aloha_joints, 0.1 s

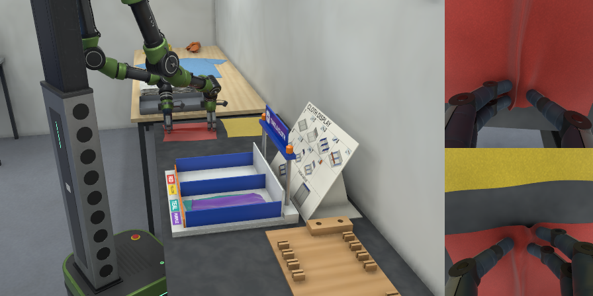R joints -16 15 53 39 -45 113, 533 -46 18, -1 -1 -100, -50 -86 1, 22, tips 0 -15 145, 12 30 147, -12 18 147. L joints -18 -4 76 39 -83 70, 356 58 18, 1 1 -100, -50 -87 -1, 18, tips 0 18 146, 12 -17 147, -12 -17 147. Torso joints 838. Base. Camera -650 -1666 795, 56 72 -41, 79 -62 -2
[-0.322, -0.070, 1.329, 0.675, -1.451, 1.217, 0.14, 0.000, 0.018, 0.146, 0.012, -0.017, 0.147, -0.012, -0.017, 0.147, -0.273, 0.254, 0.930, 0.679, -0.778, 1.973, 0.18, 0.000, -0.015, 0.145, 0.012, 0.030, 0.147, -0.012, 0.018, 0.147, 0.838, 0.000, 0.000, 0.000]

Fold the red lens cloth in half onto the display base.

[-0.320, -0.069, 1.323, 0.675, -1.449, 1.214, 0.07, 0.000, 0.012, 0.146, 0.012, -0.012, 0.147, -0.012, -0.012, 0.147, -0.273, 0.257, 0.920, 0.687, -0.771, 1.965, 0.13, 0.000, -0.010, 0.145, 0.012, 0.030, 0.147, -0.012, 0.016, 0.146, 0.837, 0.000, 0.000, 0.000]
